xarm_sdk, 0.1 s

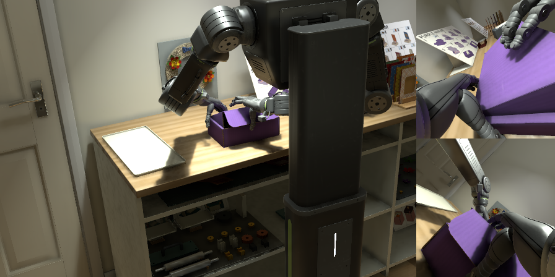R 415 16 943, 57 26 -78, 71 32 62, 81, tips 13 -19 99, 18 97 100, 4 97 101, -11 98 98, -23 94 81. L 531 63 896, -17 -14 -98, -45 89 -5, 81, tips 13 19 99, 14 -99 98, 3 -98 101, -11 -98 97, -24 -95 81. Base. Camera -1139 696 1597, 87 -30 -40, -36 -93 -7
right.set_servo_cartesian([414.8, 16.0, 943.4, 141.7, 0.0, 114.3])
right.set_gripper_position(850)
right.move_thumb(13.2, -19.0, 98.6)
right.move_index(17.8, 97.0, 99.9)
right.move_middle(3.7, 97.3, 100.8)
right.move_ring(-10.5, 98.1, 97.8)
right.move_little(-23.3, 94.0, 81.3)
left.set_servo_cartesian([530.6, 63.2, 896.0, -177.1, -12.3, -154.1])
left.set_gripper_position(850)
left.move_thumb(12.6, 18.9, 98.5)
left.move_index(14.4, -98.7, 98.5)
left.move_middle(3.2, -98.0, 100.6)
left.move_ring(-10.6, -98.2, 97.3)
left.move_little(-23.8, -94.9, 80.7)
base.move(0.0, 0.0, 0.0)

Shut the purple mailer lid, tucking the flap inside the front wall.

right.set_servo_cartesian([431.7, 16.4, 957.9, 143.4, 0.0, 114.6])
right.move_thumb(9.9, -16.5, 99.5)
right.move_middle(3.8, 97.4, 100.8)
right.move_ring(-10.3, 97.5, 97.7)
right.move_little(-23.6, 95.9, 80.7)
left.set_servo_cartesian([528.6, 62.9, 895.5, -177.1, -12.2, -154.7])
left.set_gripper_position(846)
left.move_thumb(13.2, 18.9, 98.6)
left.move_index(20.4, -94.6, 100.5)
left.move_middle(3.4, -97.9, 100.6)
left.move_ring(-10.5, -98.0, 98.0)
left.move_little(-23.8, -95.1, 80.9)
base.move(0.2, 0.2, 0.0)
